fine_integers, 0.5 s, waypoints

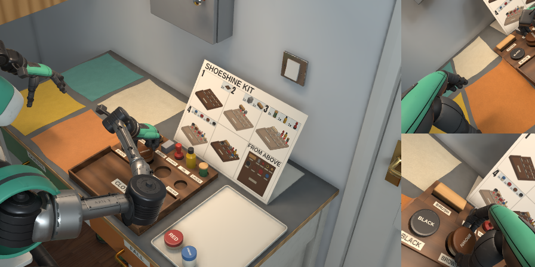R 552 49 59, 0 0 -100, 100 7 0, 45, tips 15 15 124, 24 76 125, 6 76 125, -10 42 56, -22 41 51. L 379 317 213, 0 0 -100, -100 0 0, 96, tips 15 12 123, 21 -106 124, 4 -106 125, -13 -107 122, -28 -104 102. Base. Camera -139 -981 1172, 51 57 -65, 74 -67 1
55229,4856,5947,21447,22947,56,4546,1493,1527,12436,2439,7566,12539,622,7579,12500,-1040,4226,5591,-2175,4143,5122,37906,31670,21256,22215,-22212,-6,9600,1505,1200,12308,2111,-10567,12423,395,-10621,12529,-1256,-10690,12154,-2815,-10439,10221,0,0,0

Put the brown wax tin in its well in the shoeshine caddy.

55164,4808,5282,21445,22939,114,3109,1647,3829,12025,2287,6348,12333,602,6504,12221,-1063,4254,5553,-2131,4139,5123,37897,31647,21242,22210,-22215,-76,9600,1505,1199,12308,2111,-10567,12423,395,-10621,12529,-1256,-10690,12154,-2815,-10440,10221,-28,28,1
